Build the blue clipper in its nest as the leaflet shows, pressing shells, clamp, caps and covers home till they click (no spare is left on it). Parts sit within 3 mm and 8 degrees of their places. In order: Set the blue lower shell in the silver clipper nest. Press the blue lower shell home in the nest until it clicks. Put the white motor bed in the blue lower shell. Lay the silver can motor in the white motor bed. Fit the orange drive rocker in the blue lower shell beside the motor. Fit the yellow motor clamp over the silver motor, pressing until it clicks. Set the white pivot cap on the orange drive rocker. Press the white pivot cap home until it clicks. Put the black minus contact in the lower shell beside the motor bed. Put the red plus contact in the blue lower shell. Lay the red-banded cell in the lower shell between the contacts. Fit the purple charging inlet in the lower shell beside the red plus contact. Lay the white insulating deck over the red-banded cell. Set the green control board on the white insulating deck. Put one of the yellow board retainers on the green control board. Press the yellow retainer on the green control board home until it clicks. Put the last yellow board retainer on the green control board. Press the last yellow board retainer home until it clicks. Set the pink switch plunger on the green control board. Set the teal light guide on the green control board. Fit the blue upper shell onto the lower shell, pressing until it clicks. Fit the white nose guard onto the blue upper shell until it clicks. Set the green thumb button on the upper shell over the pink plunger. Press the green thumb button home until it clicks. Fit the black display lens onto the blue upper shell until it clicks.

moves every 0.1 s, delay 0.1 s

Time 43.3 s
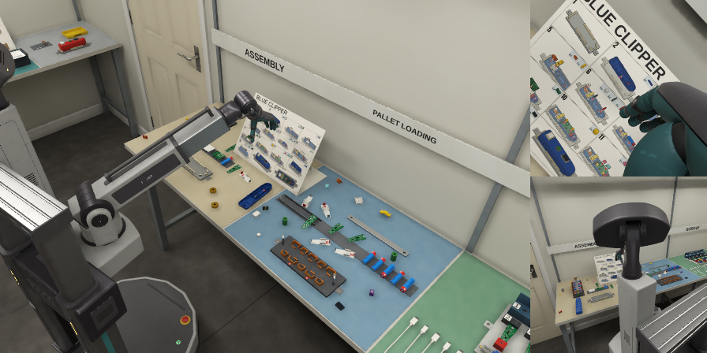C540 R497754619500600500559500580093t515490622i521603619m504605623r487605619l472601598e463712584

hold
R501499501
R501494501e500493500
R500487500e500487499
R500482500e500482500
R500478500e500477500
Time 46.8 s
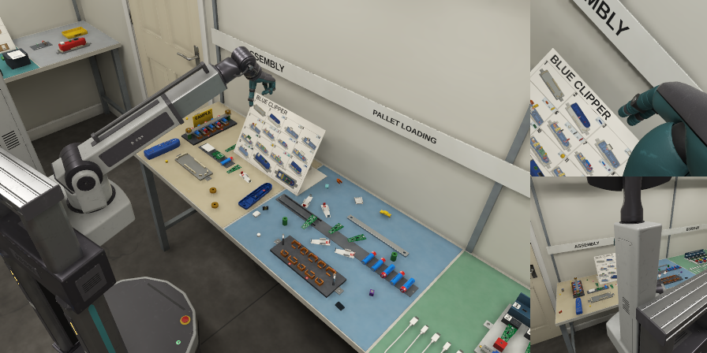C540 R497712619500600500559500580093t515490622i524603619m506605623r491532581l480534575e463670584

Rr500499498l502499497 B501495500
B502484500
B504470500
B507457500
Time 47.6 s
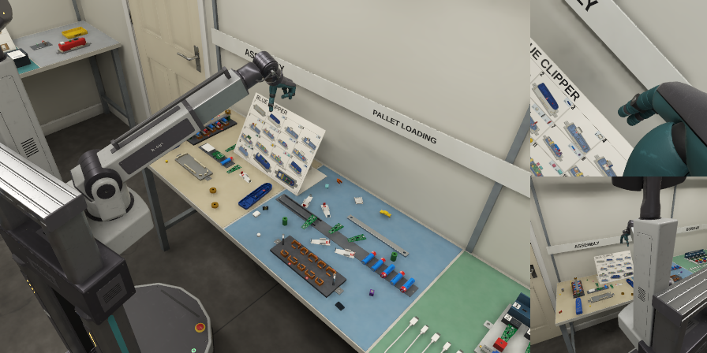C540 R522712606500600500560500580093t515490622i524603619m506605623r491531579l481532571e490670570

B508449500
B506459500
B504472500
B502486500
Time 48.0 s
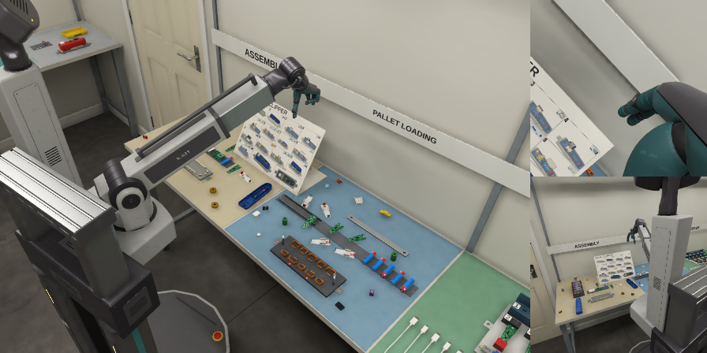C540 R540712596500600500560500580093t515490622i524603619m506605623r491531579l481532571e506670561

hold
hold
hold
hold
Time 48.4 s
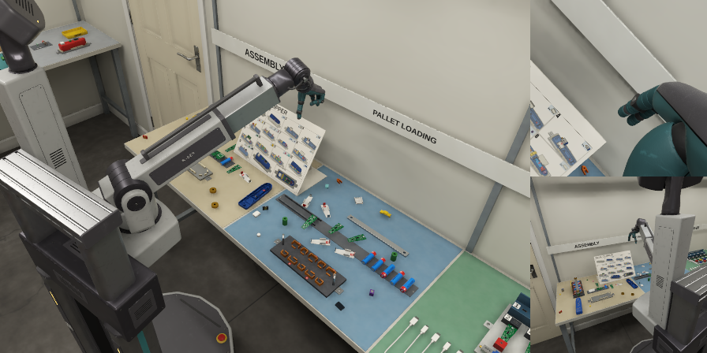C540 R541712596500600500560500580093t515490622i524603619m506605623r491531579l481532571e507670561

hold
hold
hold
R496506499500496500500t500503500i500498501m500497500
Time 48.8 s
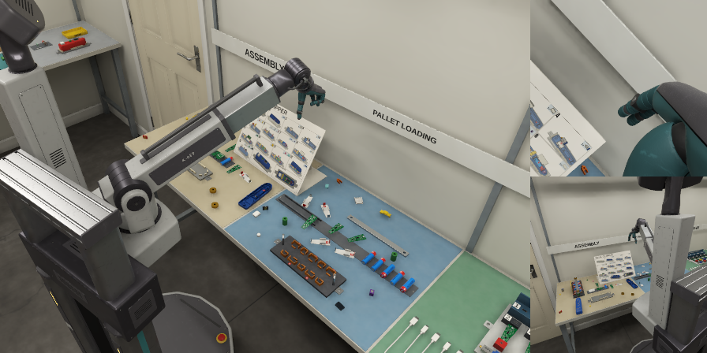C540 R541712596500600500560500580093t515490622i524603619m506605623r491531579l481532571e507670561

R490514498499491499500t500506500i500495502m500494500
R483525495499485498500t500509500i500492502m500491500
R477533493499479498500t500511500i500490503m500489500
R472540491499475497500t500511500i500491502m500489500
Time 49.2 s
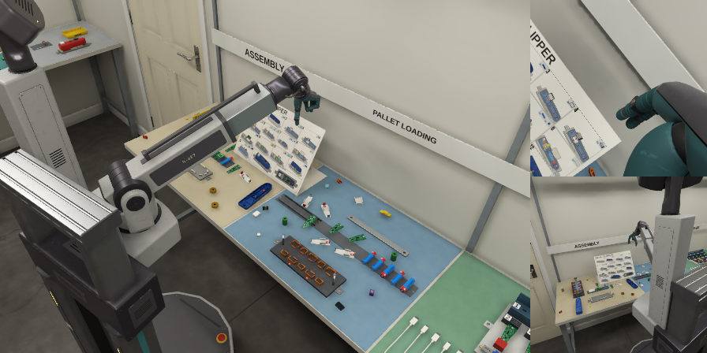C540 R535722594503600499542500591082t515499622i524595621m506596623r491531579l481532571e504679557

R469544490499472497500t500505500i500493502m500495500
R468547489499472497500t500503500i500495501m500495500
R470548489499473497500t500502500
R470549487499473498500
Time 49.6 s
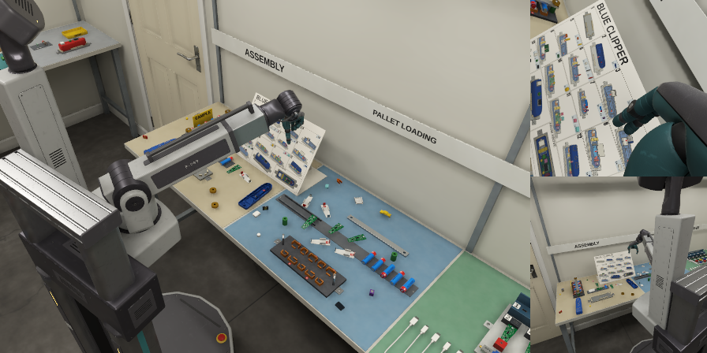C540 R521741589509600500503500600068t515506622i524588623m506589623r491531579l481532571e498696551

R471549486500474499500t500502500m500498500r500500499l501501499
R472549484500475499500t501515499i499493501m500491499r500499496l501500498
R472549483499475500500t500501500i500500499m501500500r500500499l501501500
R472548484499474502500t500508499i500498500m500496499r500500499l501500499
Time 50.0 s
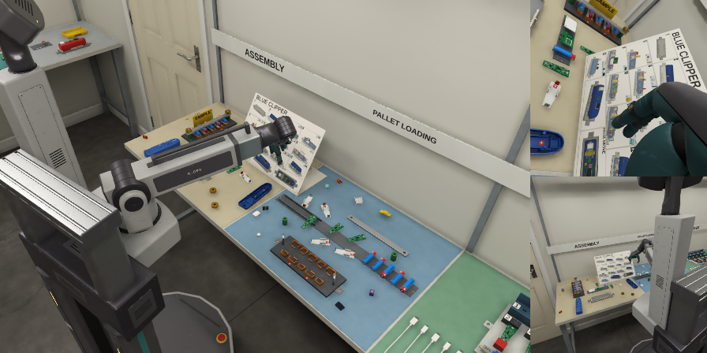C540 R511759583510599503470500595056t516513622i523584623m506583623r491531577l482532570e495709546

R472546485498473504500t499493500i500504499m500505500r500500501l501501501
R472540488496473505500
R474533492496475505500
R481524495496480505500l500500501
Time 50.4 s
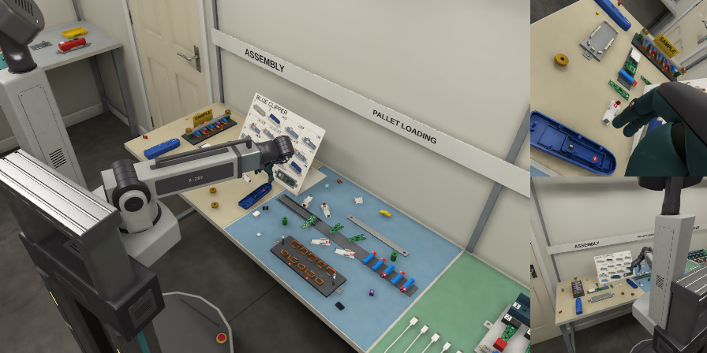C540 R497779576503600503433500574064t515508622i523587623m506587623r491531578l482533570e494727547

R488515498497487503500
R495507500498493502500
R499502500499498501500
hold
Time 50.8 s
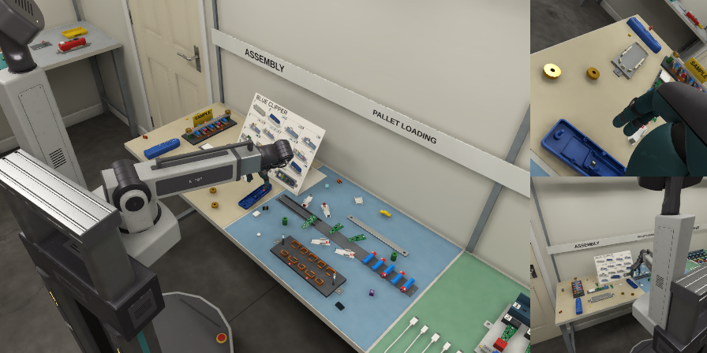C540 R493783575500600500424500565065t515508622i523588623m506588623r491531578l481532570e495731549

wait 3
R501500501
hold
R501500501
hold
hold
R499508501
